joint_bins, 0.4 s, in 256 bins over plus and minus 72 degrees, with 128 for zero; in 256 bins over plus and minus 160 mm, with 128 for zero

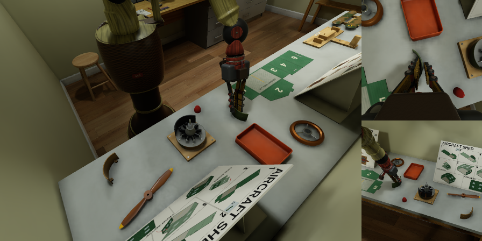R joints -36 39 21 83 -37 22 59, 653 376 46, 38 -1 -93, 16 -98 8, 14. Torso joints 287. Base. Camera 1079 71 567, -63 11 -77, 26 96 -7

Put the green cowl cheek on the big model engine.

128 126 127 129 130 129 125 1 128 128 128 128
